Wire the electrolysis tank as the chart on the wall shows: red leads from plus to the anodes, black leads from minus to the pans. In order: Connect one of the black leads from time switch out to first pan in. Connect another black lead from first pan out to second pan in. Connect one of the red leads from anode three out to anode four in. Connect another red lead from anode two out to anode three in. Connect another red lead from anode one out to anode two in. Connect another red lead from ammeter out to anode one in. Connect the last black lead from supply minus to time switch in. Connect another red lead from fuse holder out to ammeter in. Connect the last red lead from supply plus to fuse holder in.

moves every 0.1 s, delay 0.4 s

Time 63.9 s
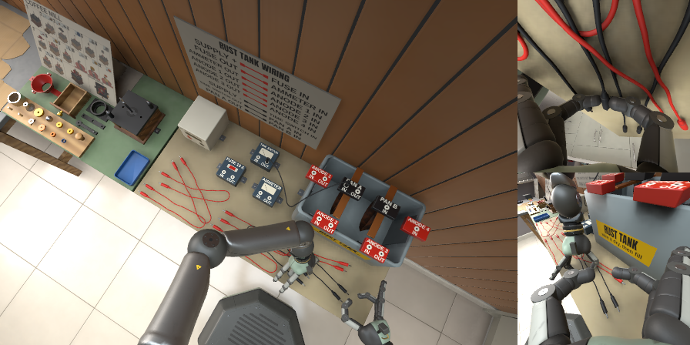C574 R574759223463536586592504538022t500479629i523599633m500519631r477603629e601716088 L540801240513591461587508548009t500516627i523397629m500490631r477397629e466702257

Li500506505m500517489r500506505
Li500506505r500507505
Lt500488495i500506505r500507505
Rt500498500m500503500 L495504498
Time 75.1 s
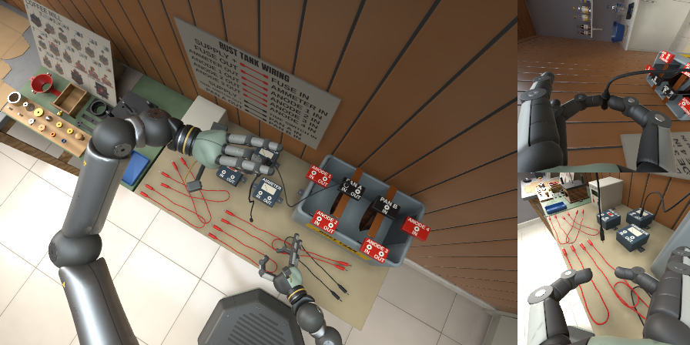C574 R508769261456546577587500550030t500475629i523599633m500523631r477603629e567742133 L502646294594509466492600503006t500515629i523422646m500491631r477423646e400672257

R486509523
R495502506
hold
R501499498
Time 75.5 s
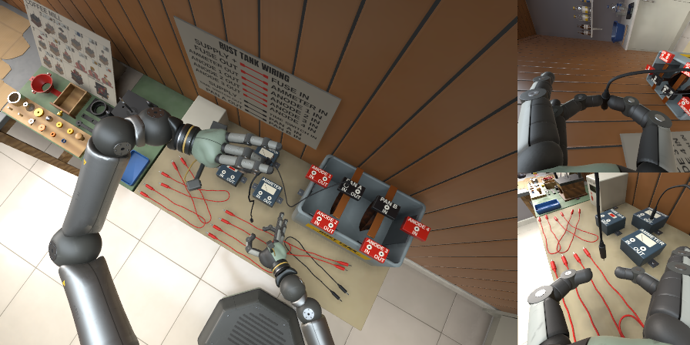C574 R496777279456548576586500550030t500475629i523599633m500523631r477603629e556741152 L502646295594509466492600503006t500515629i523422646m500491631r477423646e400672257

R501499499
hold
hold
hold
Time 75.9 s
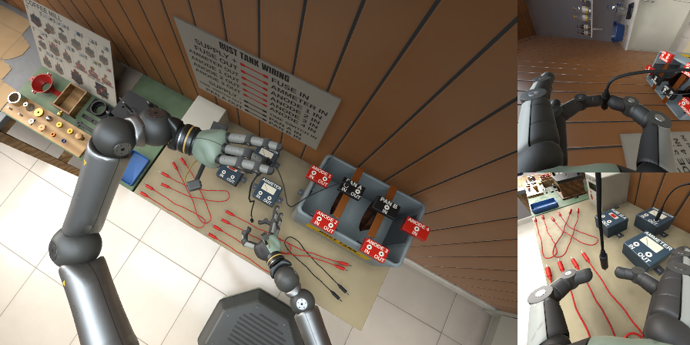C574 R495778281456548576586500550030t500475629i523599633m500523631r477603629e555740154 L502646294594509466492600503006t500515629i523422646m500491631r477423646e400672257

hold
R498495507500500499500t500504500m500497500
R495493514499500499500t500504499i500504497m500497499
R496494511t500507497i500501499m500491496r500498502
